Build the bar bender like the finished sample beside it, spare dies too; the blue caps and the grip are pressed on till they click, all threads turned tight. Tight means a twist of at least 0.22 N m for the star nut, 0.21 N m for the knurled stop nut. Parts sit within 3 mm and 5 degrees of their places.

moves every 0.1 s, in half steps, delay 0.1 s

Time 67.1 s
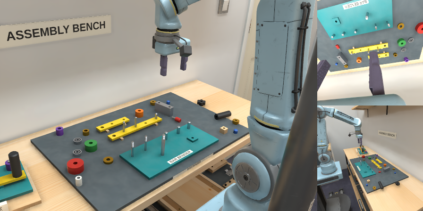C526 R511579454501600500426501432072e558502392

hold
B500495500
B500483500
B500470500
B500465500
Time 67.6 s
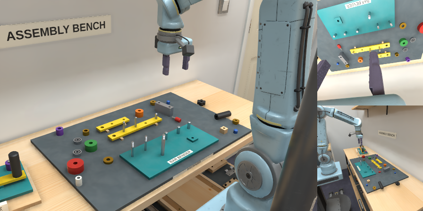C526 R514579457501600500426501432072e560502394

B500473500
B500487500
hold
hold
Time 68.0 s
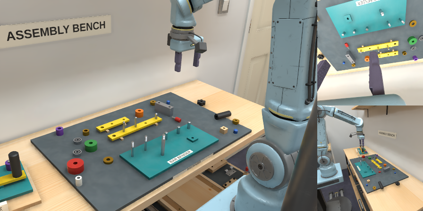C526 R521579464501600500426500432072e568502402

hold
hold
hold
R485508492
R470518486498496500470
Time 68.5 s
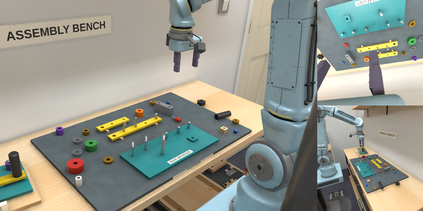C526 R521579463501600500426501432072e568502401

R465528483495480495500
R469534484492464490500
R465546483491454487500
R458560479489448485500
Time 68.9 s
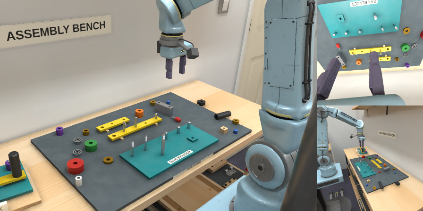C526 R515585460505600497437501423045e564503405

R451572475492446483500
R445578474494446482500
R443580473494448482500
R442580475496448483500
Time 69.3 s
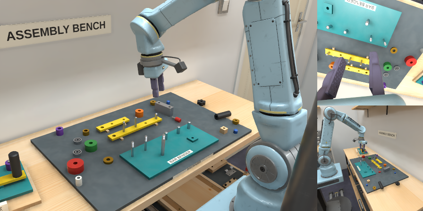C526 R504599455519598495472501404042e552508416

R442580475499448481500
R442580475501448482500
R440580474503446482500
R442578475504448483500
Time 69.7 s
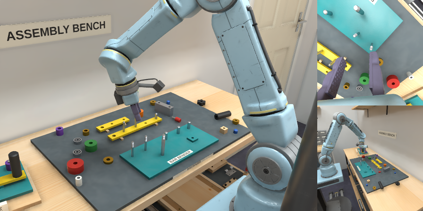C526 R491617450533594504511500401042e534517424

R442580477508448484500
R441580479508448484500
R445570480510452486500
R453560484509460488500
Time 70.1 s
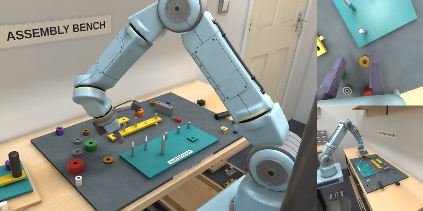C526 R479634445540589522549500413042e514529424

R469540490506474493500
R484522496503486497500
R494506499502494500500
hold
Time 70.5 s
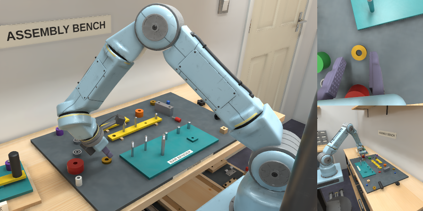C526 R472644442540585535567499425042e504537421

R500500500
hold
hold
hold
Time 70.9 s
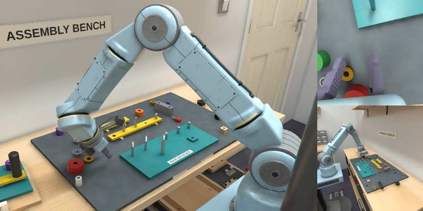C526 R471644442539585536567500426042e504537420

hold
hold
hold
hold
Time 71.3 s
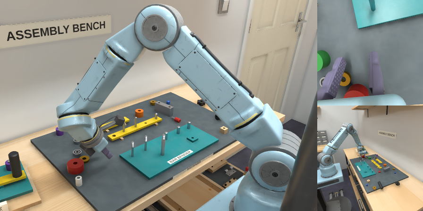C526 R471644442539585536567500426042e504537420

hold
R491490502500496500500
R481484503500490500500
R478488505500474500500
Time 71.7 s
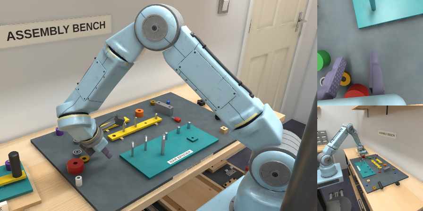C526 R471643442539585536568500427042e504537420

R478498507500458500500
R476502506500450500500
R471504507500446500500
R467506508502446500500
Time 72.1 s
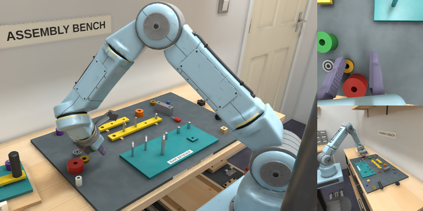C526 R466642443528585545585500448042e505536418

R465508508502448500500
R469506507500456500500
R476504504500464500500
R483504502500476500500
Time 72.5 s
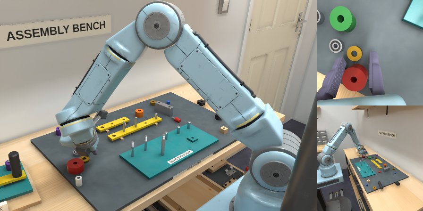C526 R459643445509585552599500483042e505535417

R491502502500488500500
hold
R500500500
hold
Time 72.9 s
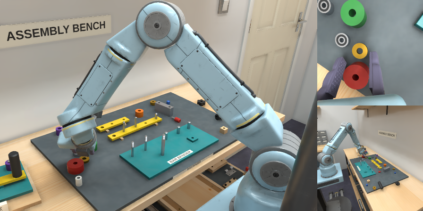C526 R456644445503585553600499495042e505535417

hold
R496502501
R493506502
R493514511
R497520518500498502500
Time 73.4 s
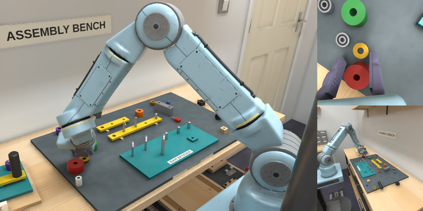C526 R455644445503585553600500495042e504536418

R499530518
R499534510
R499528504e487520511
R500516502500500500478
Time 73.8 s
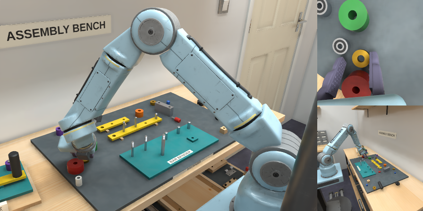C526 R455650448502585553600500496042e502540420

R498506501
R496502499
hold
hold
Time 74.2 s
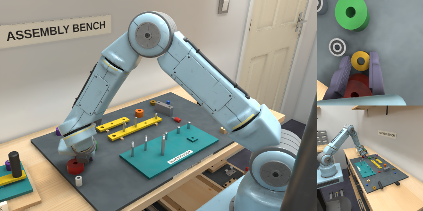C526 R455652449502585553600500496031e500542421

hold
R510480501
R524458502500502500500
R551446503500512500500
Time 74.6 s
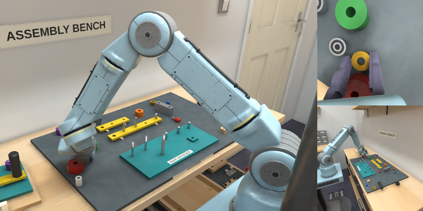C526 R455651449502585553600500496031e502540421

R575446505500522500500
R592446505500528500500
R600446505500528498500
R600448505500528498500
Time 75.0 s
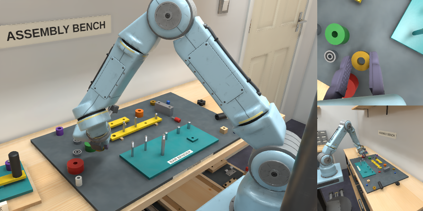C526 R470639449509585552598501482031e513529419

R600448505500528500500
R600450505500528500500
R600452505499528498500
R596462504499530498500
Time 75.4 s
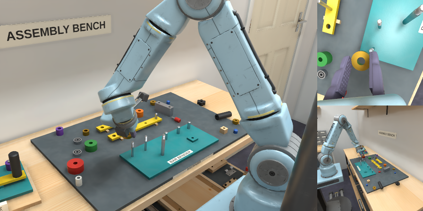C526 R491628450519585549593501463031e528517416

R588474504500528500500
R563496504500518500500
R536512503
R514518502
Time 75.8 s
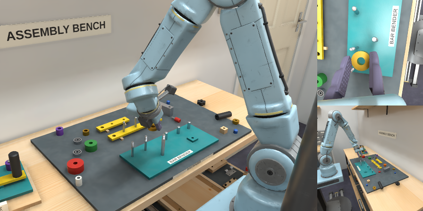C526 R509622451528585545584501446031e539511414

R504512499
hold
hold
hold
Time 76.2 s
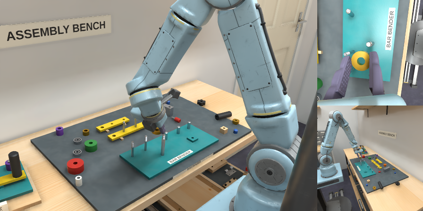C526 R511625451529585544584500446031e538512415

R518502511
R534506519
R531512516
R516518508
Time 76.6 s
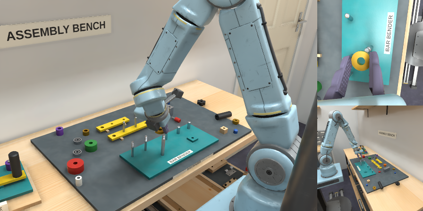C526 R515626453528585544584500446031e539512415

R505520503
R502522500
R500524500
R500528500
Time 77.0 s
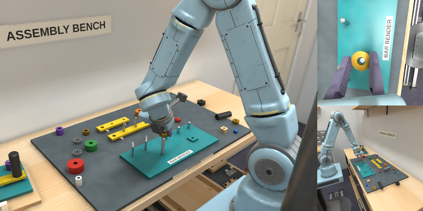C526 R517630454528585544584500446031e537513418

R500540502
R500550502
R498560501
R498562501502500500500e449544530
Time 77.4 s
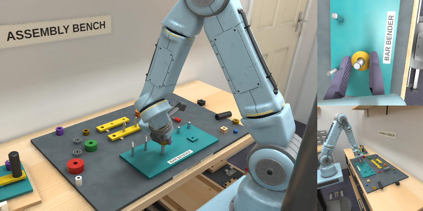C526 R517639454529585544584500446031e529518422

R498548501
R500528502
R500512502
hold
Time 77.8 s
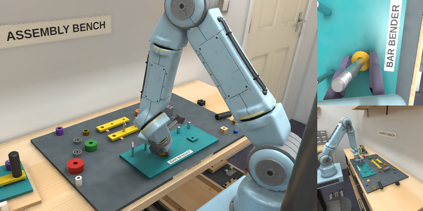C526 R517649454529585545584500446031e521525426

hold
R498502501500500500510
R498502501500500500507
hold
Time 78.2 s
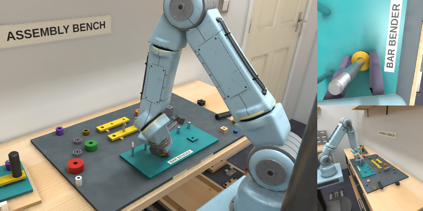C526 R517649454529585545584500446034e520526427

hold
hold
R500500502
R500496500
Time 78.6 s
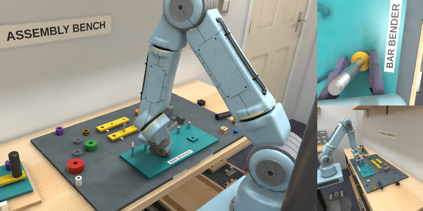C526 R517649454529585545584500446038e520526427

R500478500
R500458500
R500442500
R502436500
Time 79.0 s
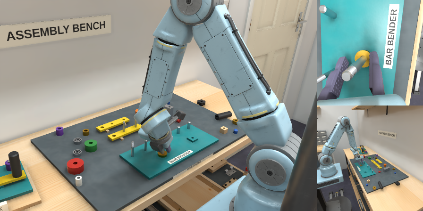C526 R518643454528585545584500446038e524522425

R500432498
R501436504498500500496
R502454533498504500500
R503472561498510501500
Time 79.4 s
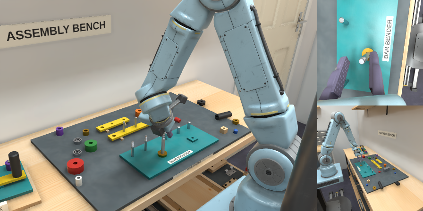C526 R517629455528585544584500446034e536514418

R502490558492528506500
R502500542487546509500
R502508548486554513500
R501512562488554514500
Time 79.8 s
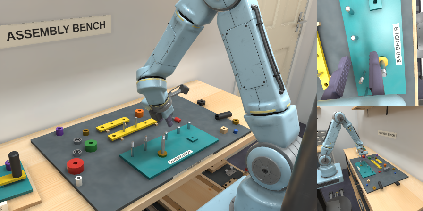C526 R518627467534589531568500427034e540514424

R502512573490554516500
R500512581492554516500
R499514586494556517500
R497514584496556517500
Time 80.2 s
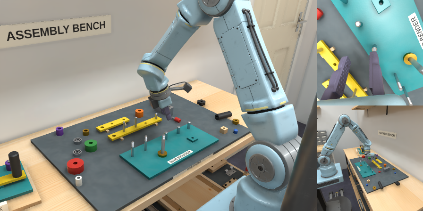C526 R518630483531594511533500405034e541520437

R499512584497554518500
R499512584499552518500
R496512588501556519500
R497512586504554517500
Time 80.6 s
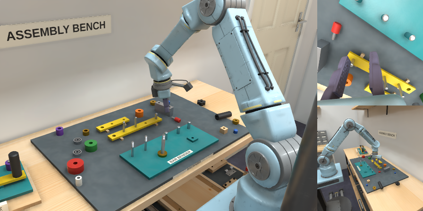C526 R518633502520598498491500400034e544528451

R498512588506554518500
R499512586506554518500
R498512580508550517500
R497510567507540512500
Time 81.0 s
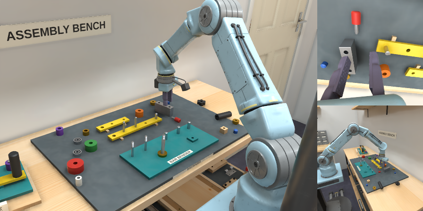C526 R518636521506600497452500412034e546537462

R498506547506528508500
R500504525503516505500
hold
hold
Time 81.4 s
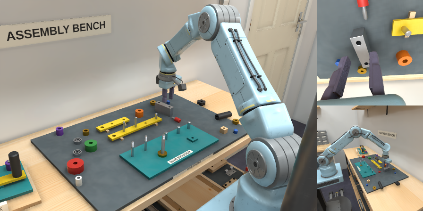C526 R517637529500600500437500423034e547542467

R500500500
hold
hold
R501504502
R501508504
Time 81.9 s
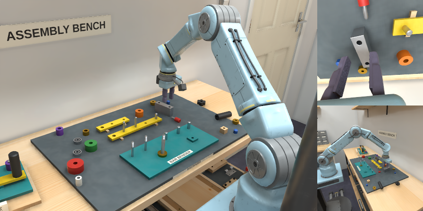C526 R517637530500600500437500423034e547542467

R491514512
R481522516502498500500
R484538513
R492546506
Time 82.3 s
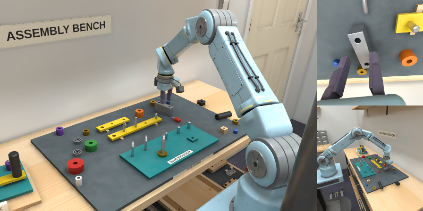C526 R515641532500600500437500422034e545546469

R497538503
R498524501500500500478
R501508502
R503502503
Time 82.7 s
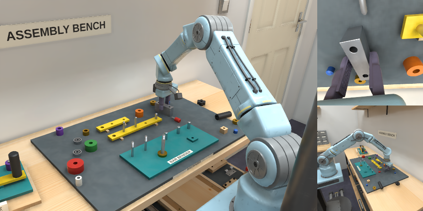C526 R515648533500600500438500422026e544550472

hold
hold
hold
R498478493
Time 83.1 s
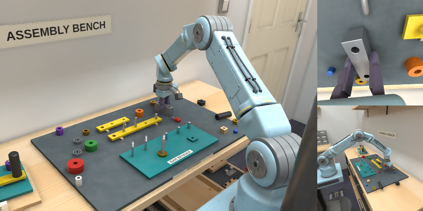C526 R515648533500600500438500422023e544551472

R496458483500498500500
R491450463500492500500
R488456449500486498500
R489468454500476498500
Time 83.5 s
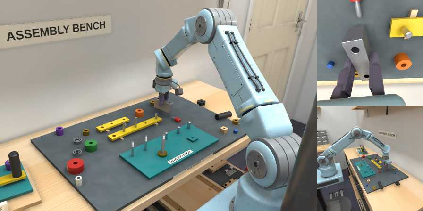C526 R514641528500600500440500420023e545545468

R492480465500466500500
R492488465500462500500
R491488456500462500500
R488484449500464500500
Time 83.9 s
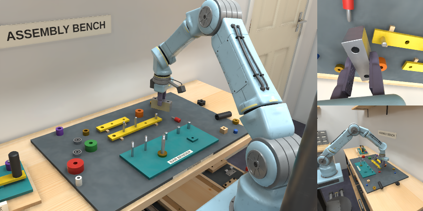C526 R512636519500600501462501407023e546538463

R488484443500464500500
R485484438500462500500
R485484438500462500500
R487484439500464500500
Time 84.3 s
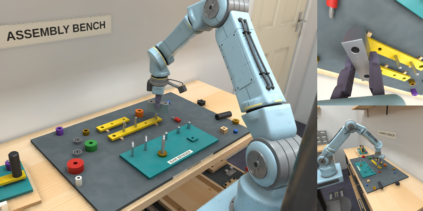C526 R508633506500600500490500401023e547531457

R487484439500464500500
R485484438500462500500
R487484439500464500500
R485482436500462500500
